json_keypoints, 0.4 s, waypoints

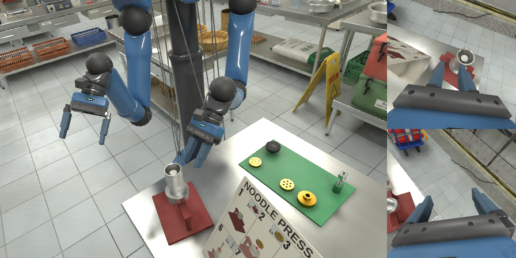R 481 -448 336, 68 -39 -62, -21 -91 35, 94. L 590 -160 244, 37 -58 -73, -85 -53 -1, 34. Base. Camera 1092 -248 780, -76 15 -63, 27 96 -9
{"right": {"points": [399.6, -400.6, 410.1, 493.3, -396.0, 316.0, 469.5, -499.9, 356.3]}, "left": {"points": [546.0, -91.1, 331.7, 567.2, -174.8, 244.0, 613.4, -146.0, 244.7]}, "base": [0.0, 0.0, 0.000]}

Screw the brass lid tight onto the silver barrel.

{"right": {"points": [399.9, -400.6, 410.0, 493.6, -396.1, 315.9, 469.8, -500.0, 356.2]}, "left": {"points": [567.5, -6.5, 307.3, 584.4, -73.8, 201.3, 641.4, -15.8, 204.8]}, "base": [0.0, 0.2, 0.000]}
